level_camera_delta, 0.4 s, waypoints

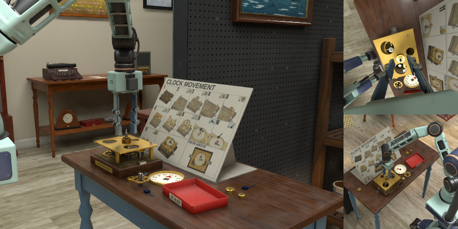R -145 268 1146, 0 100 1, 79 -1 62, 42. Base. Camera 395, 0 19 98, 100 -1 0

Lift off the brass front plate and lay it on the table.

R500525499 B500500500
